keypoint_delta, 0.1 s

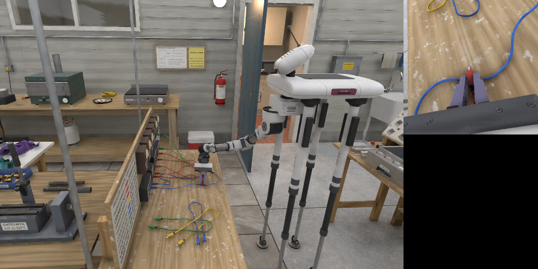R 17 870 1342, -5 75 -66, -100 0 7, 12. Base. Camera 889, 0 37 93, 100 -1 0

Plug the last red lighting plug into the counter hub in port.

R501486499487502501512502500 B500500500
